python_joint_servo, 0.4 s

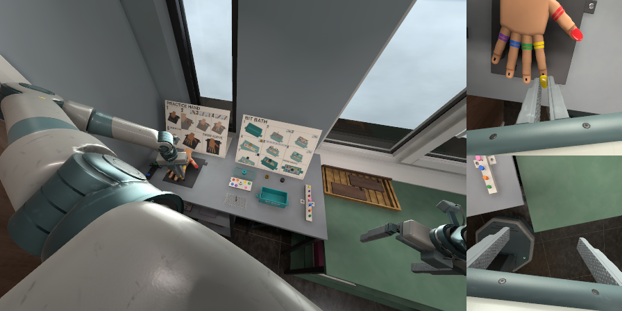R joints 61 64 -74 130 -107 90 -116, 445 -321 244, 1 0 -100, 0 -100 0, 128. L joints 18 88 -66 118 61 -50 79, 305 527 87, 0 0 -100, 62 -79 0, 13. Torso joints 898. Base. Head 35 52. Camera 115 44 816, 50 35 -79, 58 -82 0
right.servo_j([1.059, 1.112, -1.294, 2.260, -1.870, 1.563, -2.024])
right.gripper.move(0.128)
left.servo_j([0.315, 1.536, -1.155, 2.062, 1.056, -0.875, 1.371])
left.gripper.move(0.013)
torso.move(0.898)
base.move(0.000, 0.000, 0.000)
head.move(0.614, 0.909)

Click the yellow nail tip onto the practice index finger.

left.servo_j([0.299, 1.496, -1.165, 2.018, 1.024, -0.858, 1.376])
left.gripper.move(0.000)
